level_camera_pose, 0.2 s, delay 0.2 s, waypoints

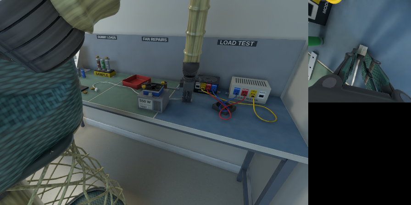R 193 445 816, 4 97 26, -14 26 -95, 22. Base. Camera 1318, -1 50 86, 100 2 0
R548611454504597526486526405022 B500500500

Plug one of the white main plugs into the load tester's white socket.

R548613453499600500484500401020
